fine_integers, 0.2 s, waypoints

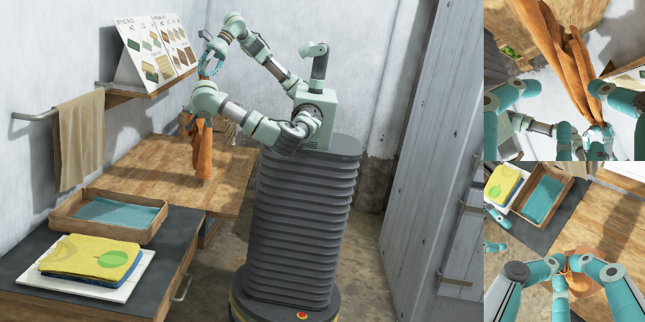R 476 184 1284, 38 48 -79, 9 -87 -49, 3, tips 0 -6 146, 5 8 147, -13 2 145. L 424 372 1172, 20 -86 -47, 97 23 -1, 56, tips 0 36 146, 31 -18 146, -31 -18 146. Base. Camera 106 1920 1593, 9 -93 -35, -98 -14 11
47616,18411,128426,-25684,195,-5359,294,0,-560,14601,494,821,14685,-1306,217,14494,42440,37208,117189,13390,17102,-8141,5594,0,3618,14622,3082,-1808,14637,-3101,-1830,14612,0,0,0

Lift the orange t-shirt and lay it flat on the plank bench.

47583,18408,128467,-25688,185,-5357,3088,0,1975,12801,-2551,-1468,11711,1809,-1044,12132,43841,34707,119692,12944,16046,-8850,5623,0,3643,14628,3044,-1744,14657,-3062,-1805,14632,-2,16,0
